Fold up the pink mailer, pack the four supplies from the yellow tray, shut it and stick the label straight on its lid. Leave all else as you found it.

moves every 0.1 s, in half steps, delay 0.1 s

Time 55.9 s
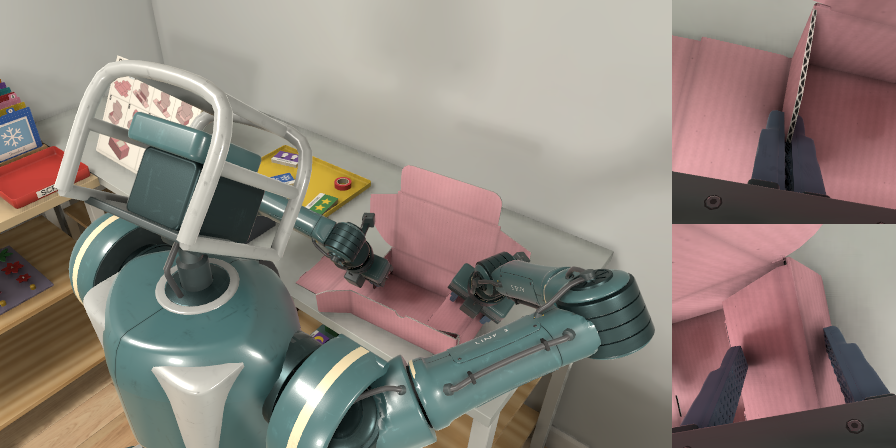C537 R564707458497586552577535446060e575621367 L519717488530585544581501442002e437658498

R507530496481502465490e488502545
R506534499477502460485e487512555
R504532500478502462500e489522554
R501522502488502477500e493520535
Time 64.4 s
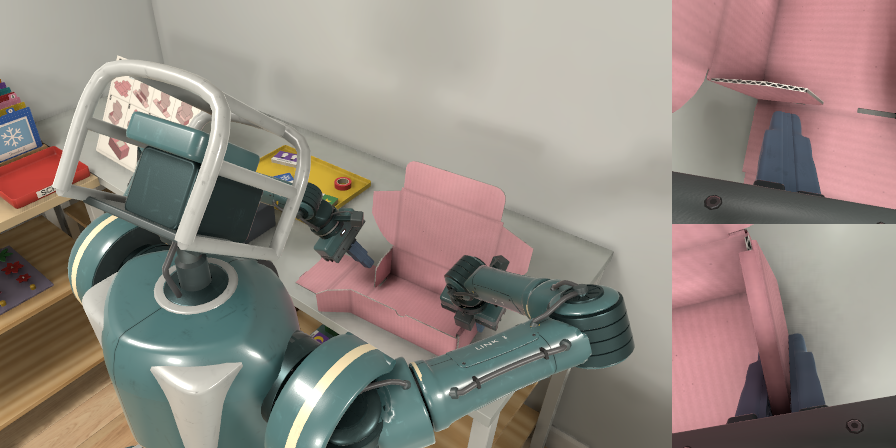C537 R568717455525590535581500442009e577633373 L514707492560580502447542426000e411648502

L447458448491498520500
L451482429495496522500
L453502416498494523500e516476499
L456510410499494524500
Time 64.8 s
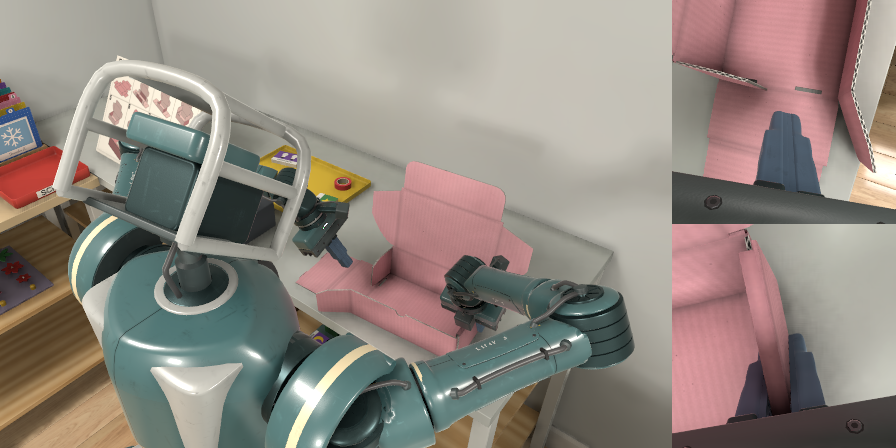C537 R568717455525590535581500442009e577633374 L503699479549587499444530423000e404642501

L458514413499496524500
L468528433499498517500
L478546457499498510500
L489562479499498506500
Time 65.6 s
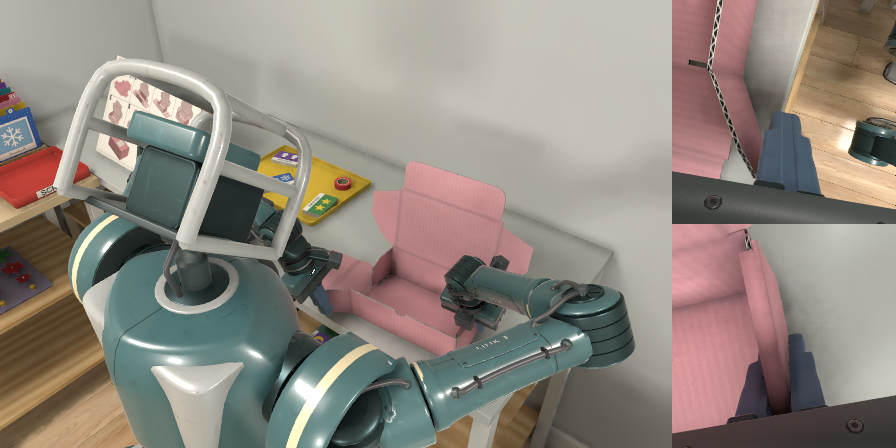C537 R569717455525590535581500442009e577633374 L493714466539592495443520420000e406646501

L509496553482504483500
L523496552490504487500
L533496550497502492500
L550496542
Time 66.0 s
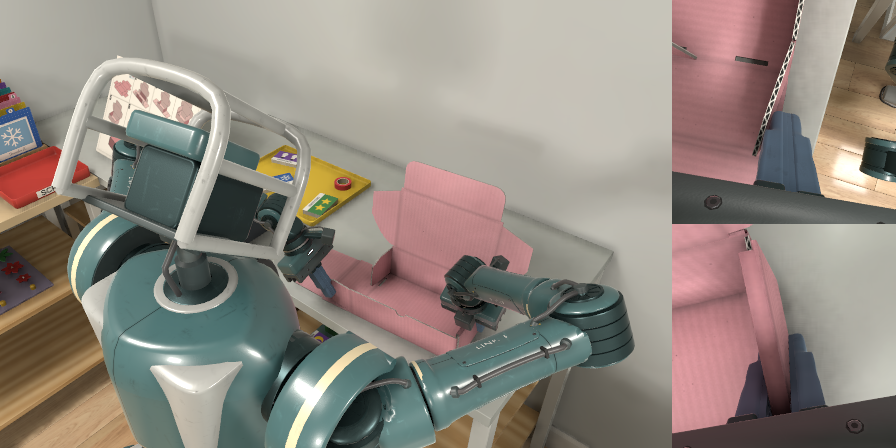C537 R569717455525590535581500442009e577633374 L497713477547587486443519420000e400647500

L565498533502500499500
L573498511503500501500e573494511
L571498489503498505500e586488505
L562500466503496512500
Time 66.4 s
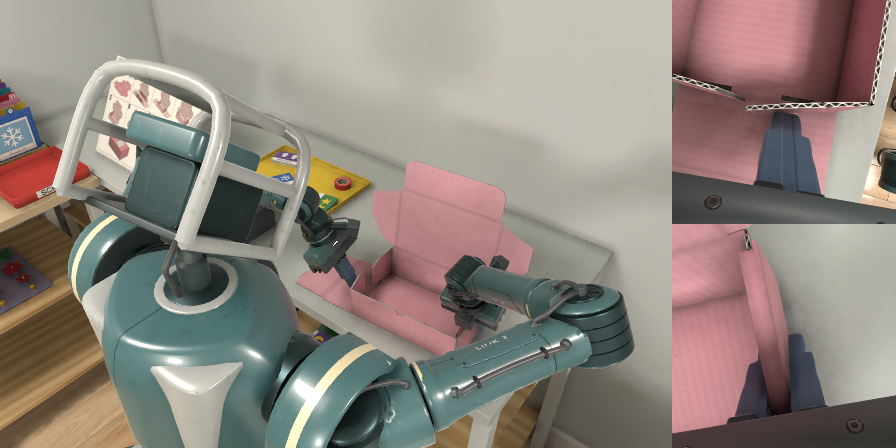C537 R568717455525590535581500442009e577633374 L509713480547587487442519421000e410647502

L549500446503496520500
L529504433502498522500
L513506433501498521500
L502506458501498513500
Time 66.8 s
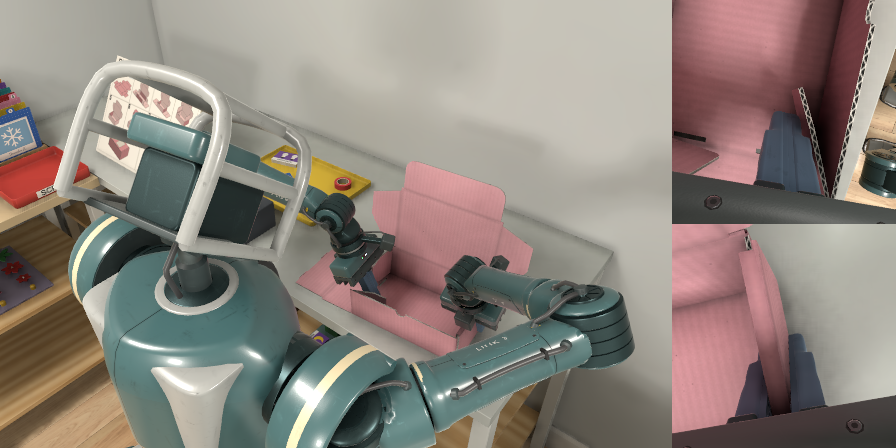C537 R568717455525590535581500442009e577633374 L518713468534593490442513420000e430644501

L500502493499500503500
L496500535498502489500
L488496571499502479500
L465496576497502476500
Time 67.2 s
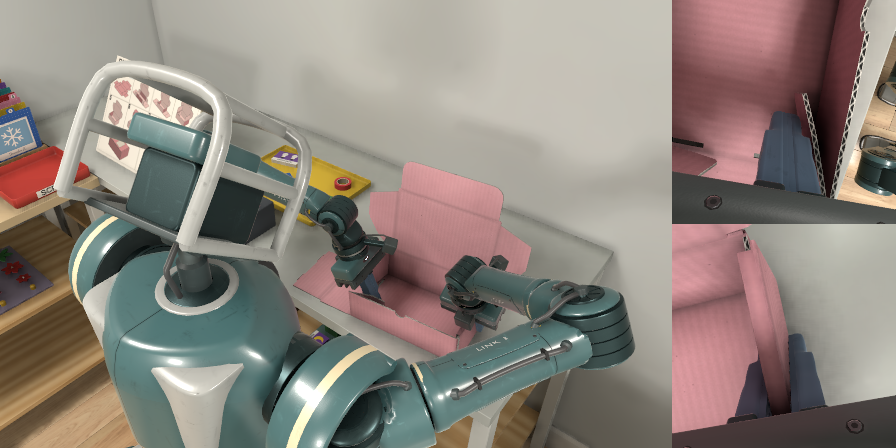C537 R568717455524590536582501443009e577633374 L518713470536593490442514420000e432644500

L444496565495500477500e387508504
L439490554489482483500
L446478550481462488500
L451472549477448493500
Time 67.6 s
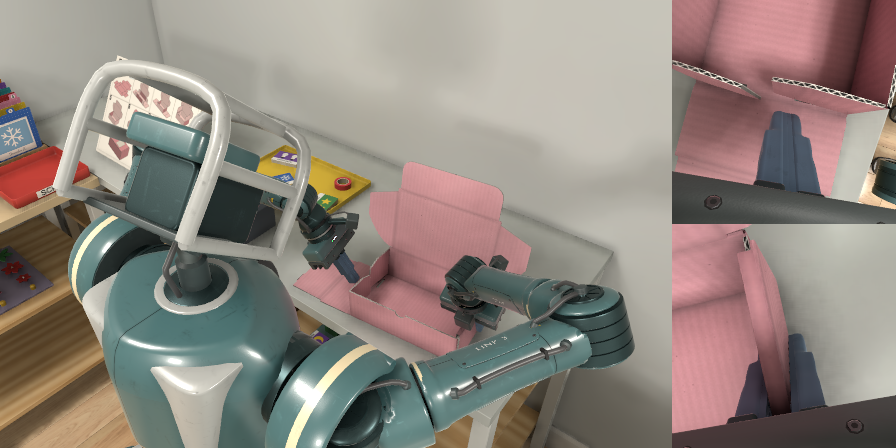C537 R568717455524590536582501443009e577633373 L506710483551586489452517414000e409646501

L453470550474444495500
L460476549472444496500
L466486547468444498500
L471496544466444498500
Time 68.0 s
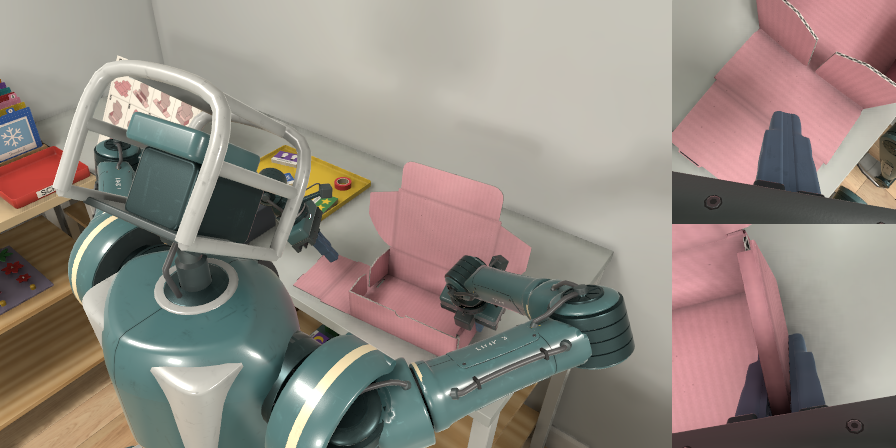C537 R568717455524590536582501443009e577633374 L495704495558581495499495400000e389646497

L475502544464446499500
L478504544464448499500
L476506545465446501500
L475506544465446501500
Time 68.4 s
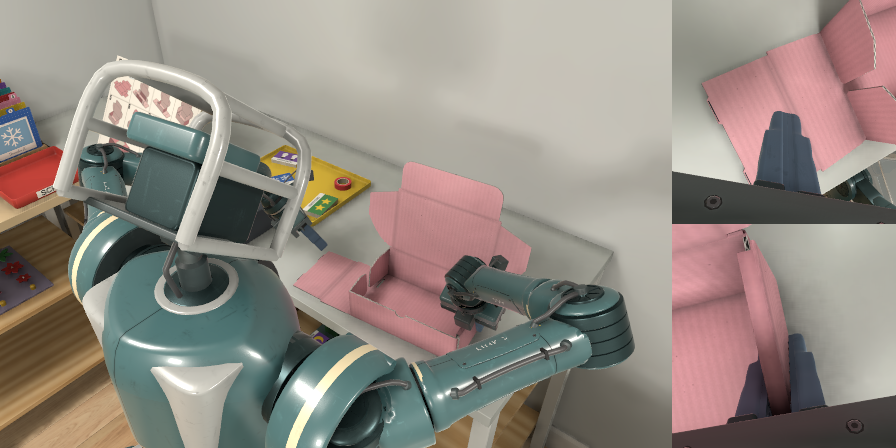C537 R568717455524590536582501443009e577633374 L490704503561579498534472410000e384647495

L476504545464448499500e481496493
L476504545464448499500
L479504542467450500500
L487504525481470500500
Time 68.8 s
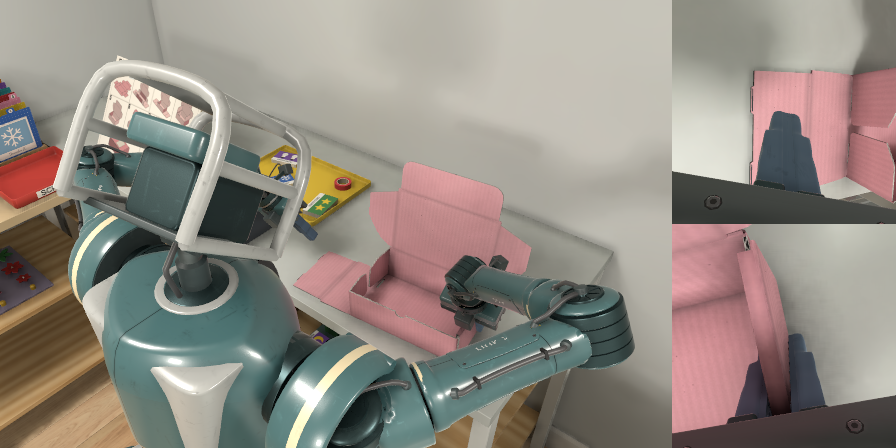C537 R568717455524590536582501443009e577633374 L484704513562579501564450442000e380647492

L496502509494490501500
hold
L503500501
L502504499
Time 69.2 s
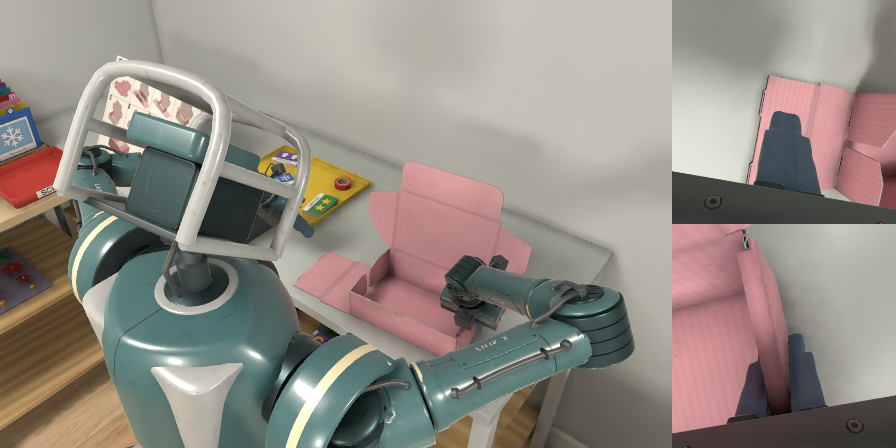C537 R568717455524590536582501443009e577633374 L483705515561579502569447451000e379647492

R503512501 L501520497
R501504502503504498500 L498536497500498500500
R501500502506504501500 L497542495
R501500502509502506500 L496542493500498500500
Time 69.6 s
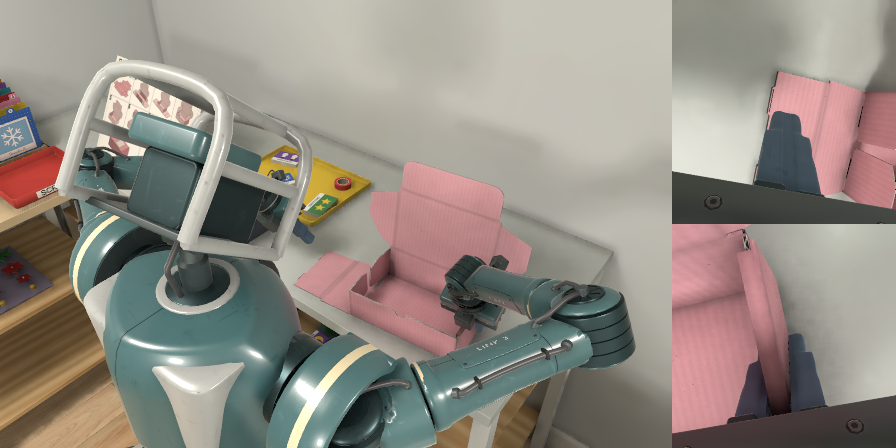C537 R568717455524590536582501442009e577633373 L482710514561579503570447451000e379648492

R503502501511502510500 L496542493500498500500
R504502500509502511500 L497540495500498500500
R502502499509500511500 L498526497
R502502499509500511500 L501510497
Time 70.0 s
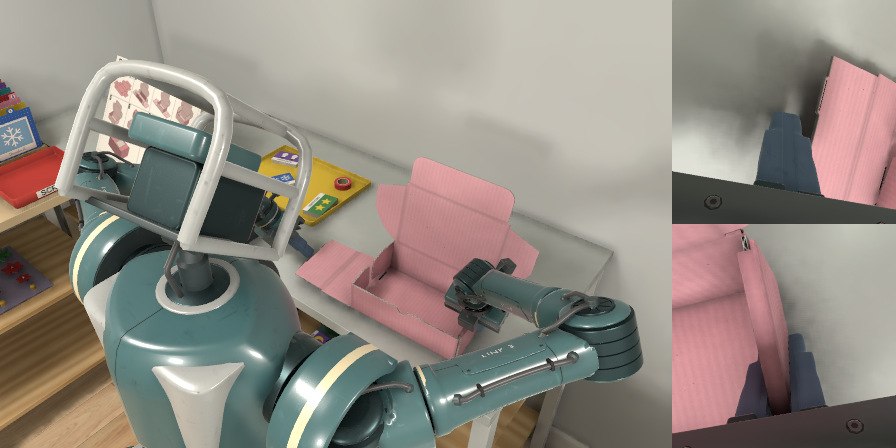C537 R568717455518590540581510442009e578634370 L482718513561579503570447452000e379650492

R502502499507500507500 L514500492
L527500483
L533500477
R501502502501500497500 L531500478e525492513
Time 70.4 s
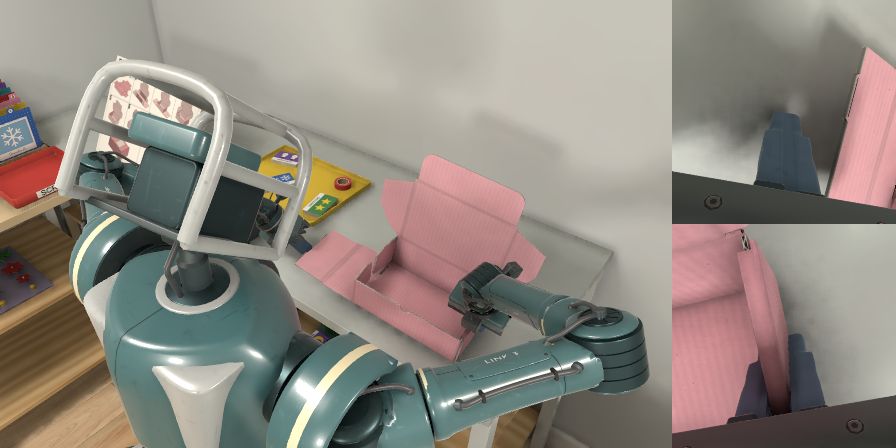C537 R569717455514589543580516442009e579635366 L485719510561579503570448452000e382651493

R501502502499500494500 L523494484e520494509
R501502502496500490500 L517488489e508496505
R499502503494500487500 L514480489
R499502503494500487500 L517472489
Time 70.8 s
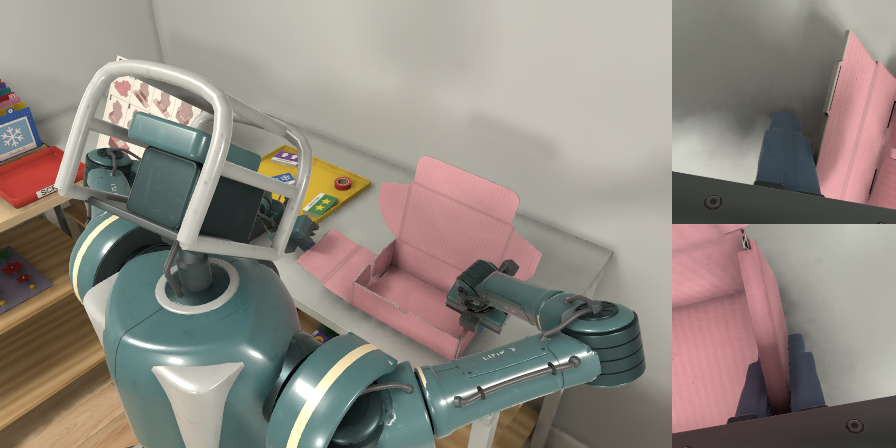C537 R568717455519590540581509442009e578634369 L490716506561579503570447452000e386650495

R499502503494500487500 L519468488
R499502503495500489500 L519466488
R499502503497500492500 L520464487
L523462484
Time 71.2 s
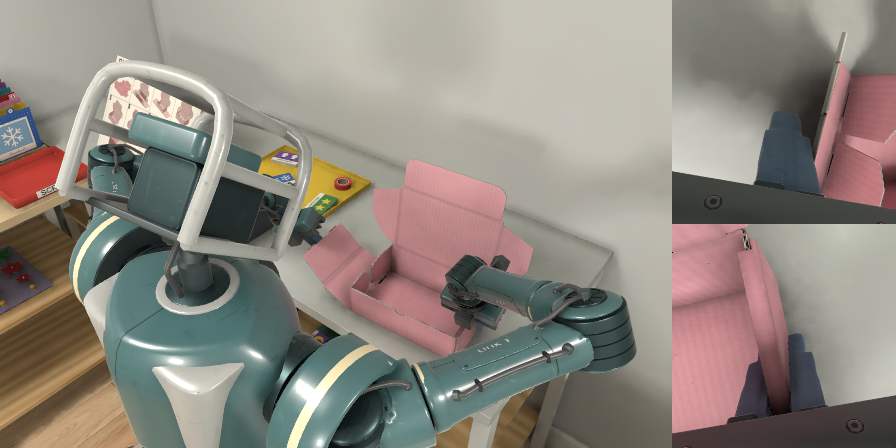C537 R568717455524590536581502441009e577634373 L494710504561579503570447452000e388648496

L526462481
L526466481
L517480489
L505494497
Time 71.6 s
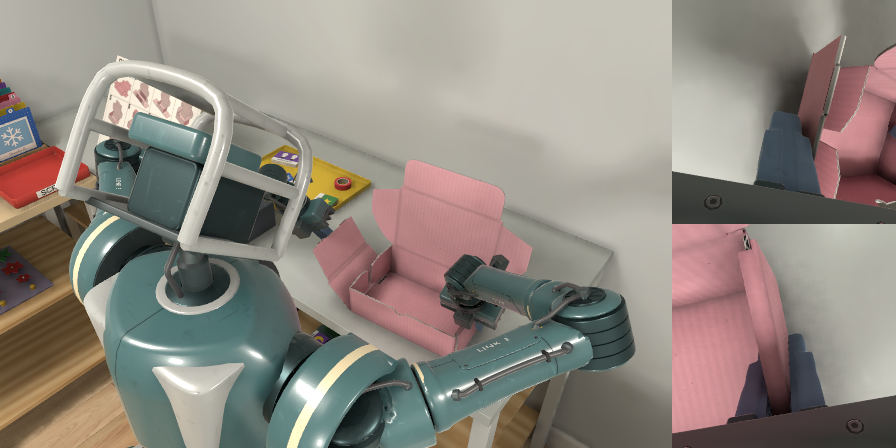C537 R568717455524590536581501442009e577633373 L499702500561579504570447452000e391646498

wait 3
L500500500
hold
L499498498
hold
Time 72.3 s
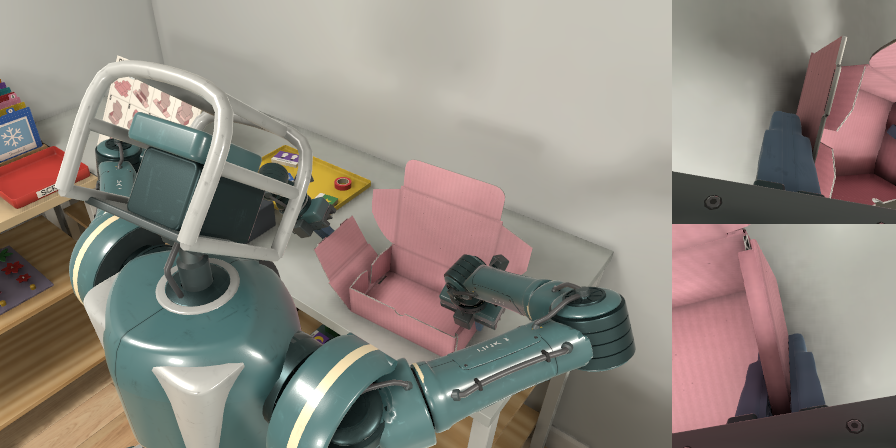C537 R568717455524590536581501442009e577633373 L500702500561579504570447452000e392646498

L500500500
hold
L503500501499500498540
L512498497491502489540
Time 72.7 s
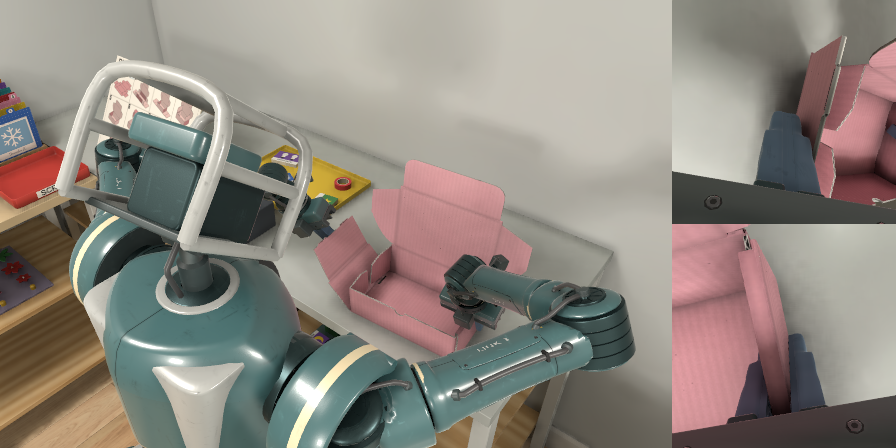C537 R568717455524590536581501442009e577633373 L499701500561579503570447452000e392646498

L523496495484506482540
L528496496482508478540
L533494496481506477540
L535492488485504479500e514514503
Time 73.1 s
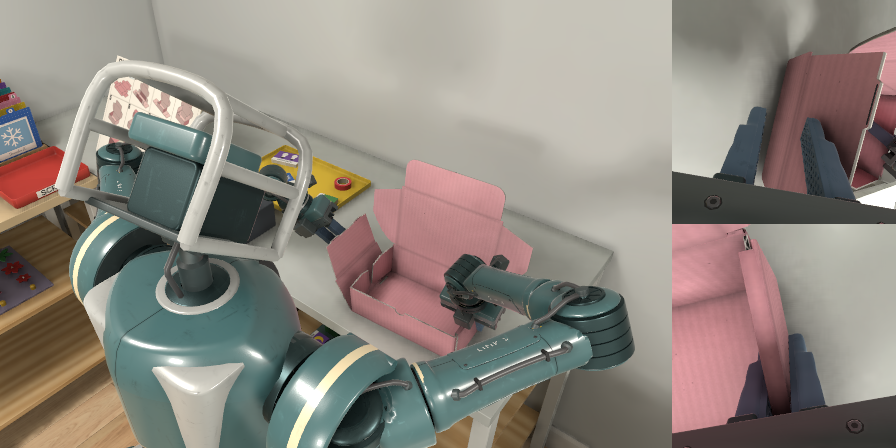C537 R568717455525590535580501441009e577633373 L504701499571570492560433456033e391648498

L538490478487502482500e518506506
L540490473490500487500
R500502500501498497500 L537496472492500491500
L534504474
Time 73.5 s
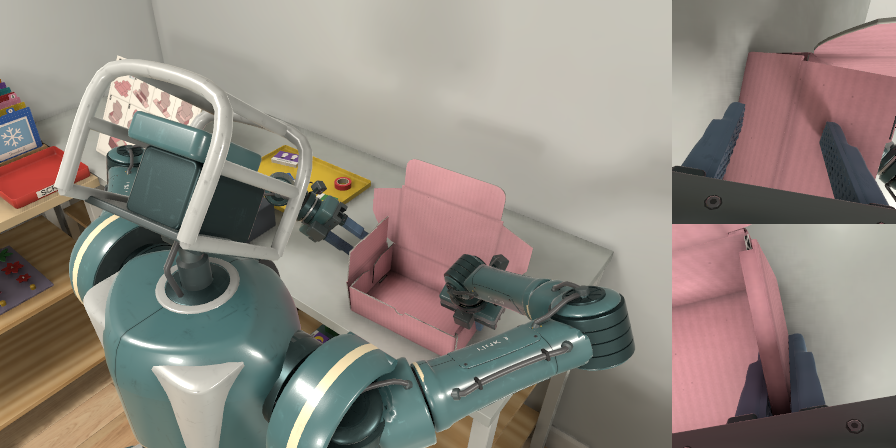C537 R568717455525590536581501441009e577633373 L513699494579559485551423462060e395651499

L528512478
L528518478501500502500
L528522478504500507500
L523522481513500518500
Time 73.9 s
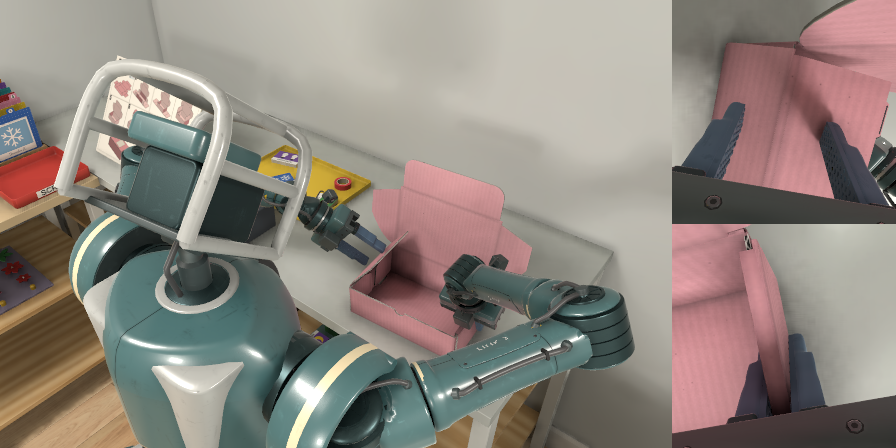C537 R568717455525590535581500442009e577633373 L520702489579560485551423462060e404651501

L518520484524498527500
L511522488531498535500
L507524493533496538500
L507524496533496538500e581468497
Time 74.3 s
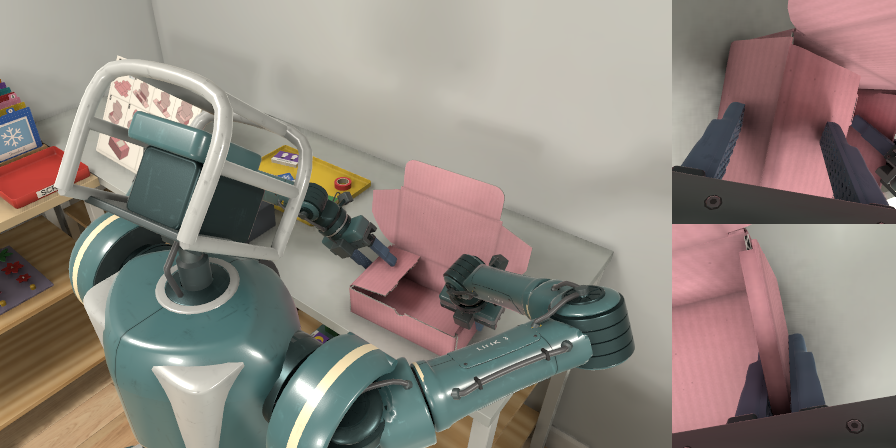C537 R568717455525590535581500442009e577633374 L523706487565576498565442451060e414646502

L505524497531498535500e582466491
L502516499521498522500e554482492
L500510500
hold
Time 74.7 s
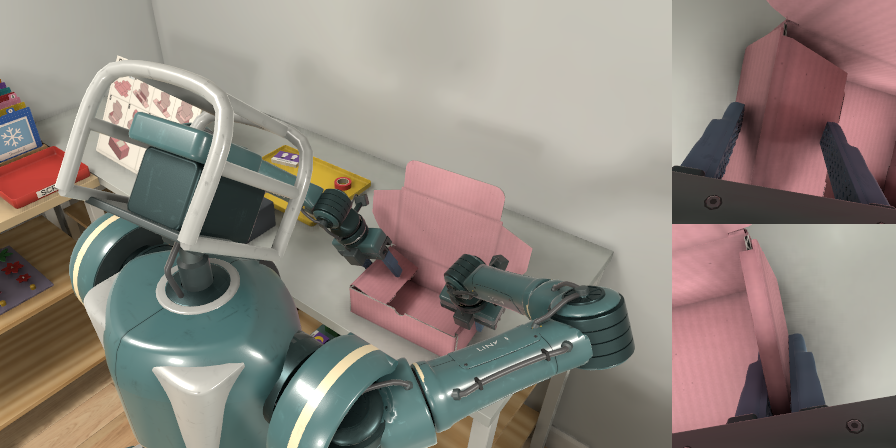C537 R568717455525590535581500441009e577633374 L524708486549586514575466444060e428640501

hold
L495518503514498515490
L493532504526498531490
L494536506531498535484
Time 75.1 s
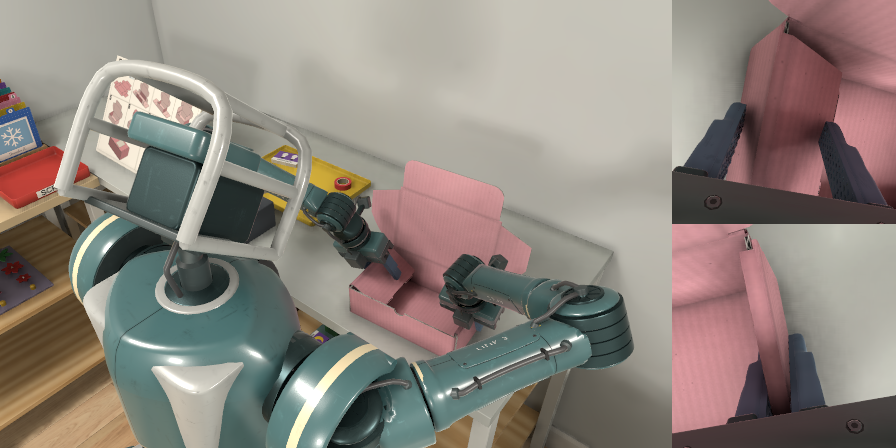C537 R568717455525590535581500442009e577633374 L523711486543588520578475443053e431640500

L494534506529498531500
L494522506518498522500e548492482
hold
hold
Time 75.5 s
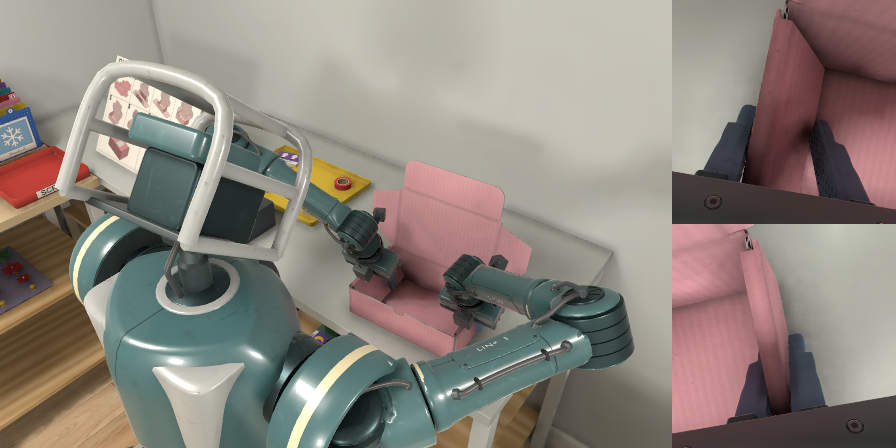C537 R568717455525590535581501442009e577634374 L523716487525590536581501442042e445638496

hold
L500502500
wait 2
L488500507500500500490
L479500515500500500490
